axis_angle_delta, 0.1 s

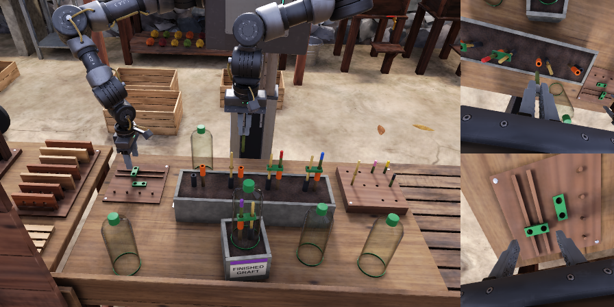R 388 -414 861, 0 0 -100, 100 4 0, 62. L 495 -9 1106, -1 0 -100, 7 -100 0, 8. Base. Camera 1316 35 1689, -77 -8 -63, -11 99 2

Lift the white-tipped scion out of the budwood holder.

right position: 0.0 0.0 -0.4; rotation: 0.01 0.01 1.00 1.0
left position: -0.1 -0.2 -2.2; rotation: -0.77 -0.64 -0.03 0.3; gripper: 0.5
base: 0.0 0.0 0.0
